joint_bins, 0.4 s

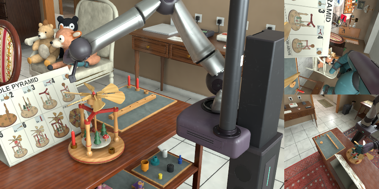R joints -19 39 40 85 87 -82 -134, 596 241 325, 27 -79 -55, 95 32 0, 16, tips 15 25 124, 15 69 125, 6 43 74, -10 40 66, -21 39 59. Torso joints 674. Base. Camera -508 1064 790, 62 -67 -40, -73 -68 1

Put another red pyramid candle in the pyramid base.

129 127 128 129 128 129 128 44 128 128 128 128 128 128 128 128 128 128 128 128 128 128 128 128 134 74 131
